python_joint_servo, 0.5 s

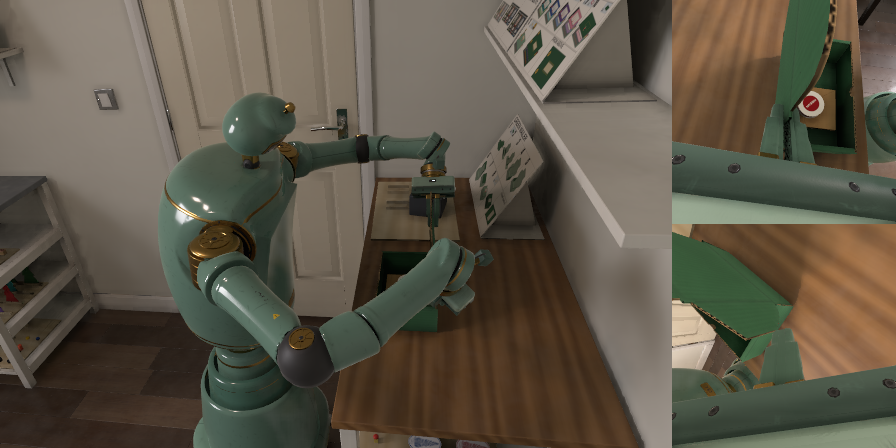R joints 97 49 -76 96 136 -89 26, 543 -155 175, 1 56 -83, 71 -59 -39, 0. L joints 85 51 -63 99 138 -86 -27, 528 144 186, 0 -70 -71, -99 8 -8, 4. Torso joints 237. Base. Camera 485 -972 845, -16 85 -51, 99 15 -7
right.servo_j([1.691, 0.855, -1.333, 1.681, 2.380, -1.545, 0.460])
right.gripper.move(0.000)
left.servo_j([1.492, 0.887, -1.100, 1.736, 2.407, -1.507, -0.469])
left.gripper.move(0.004)
torso.move(0.237)
base.move(0.000, 0.000, 0.000)

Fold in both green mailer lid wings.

right.servo_j([1.699, 0.812, -1.333, 1.601, 2.420, -1.576, 0.448])
left.servo_j([1.498, 0.885, -1.104, 1.739, 2.401, -1.510, -0.460])
left.gripper.move(0.000)
